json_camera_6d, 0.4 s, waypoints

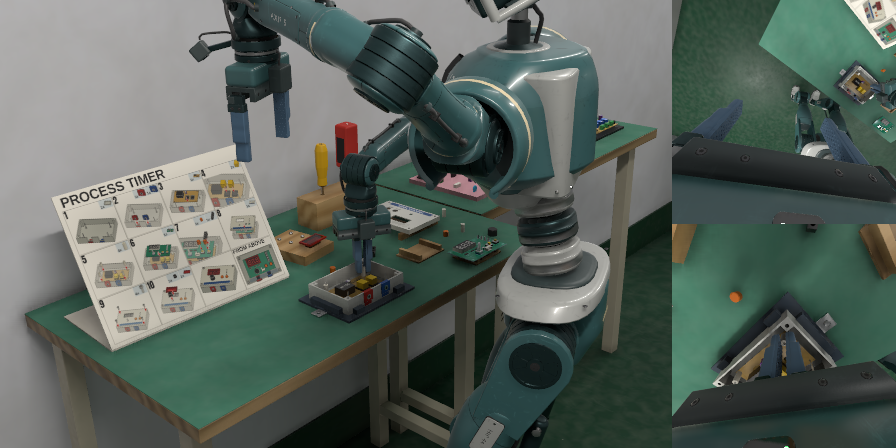R 55 86 1818, 4 92 38, 97 -13 22, 7. L -106 -122 1291, 4 92 39, 40 -37 84, 110. Base. Camera 818, -4 -92 -38
{"right": {"position": [0.055, 0.086, 1.818], "rotation": [-0.255, -0.361, 0.897, 0.966, -0.132, 0.222], "gripper": 0.007}, "left": {"position": [-0.106, -0.122, 1.291], "rotation": [-0.915, -0.118, 0.386, 0.401, -0.369, 0.838], "gripper": 0.110}, "base": [0.000, 0.000, 0.000]}

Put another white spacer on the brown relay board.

{"right": {"position": [0.055, 0.086, 1.818], "rotation": [-0.255, -0.361, 0.897, 0.966, -0.132, 0.221], "gripper": 0.022}, "left": {"position": [-0.106, -0.122, 1.291], "rotation": [-0.915, -0.118, 0.386, 0.401, -0.369, 0.838], "gripper": 0.110}, "base": [0.000, 0.000, 0.000]}
